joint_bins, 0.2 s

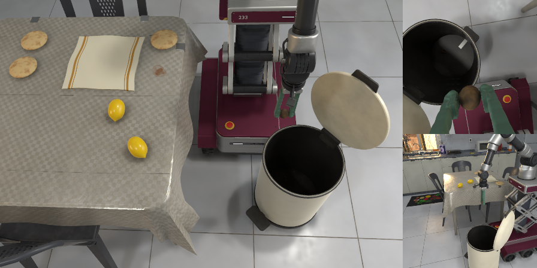R joints -14 48 -5 112 9 20 0, 507 88 772, 0 -1 -100, 5 -100 1, 29. Torso joints 186. Camera 1163 -106 1745, -50 -7 -86, -5 100 -6

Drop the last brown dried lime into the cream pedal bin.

118 149 128 111 131 125 137 63 128
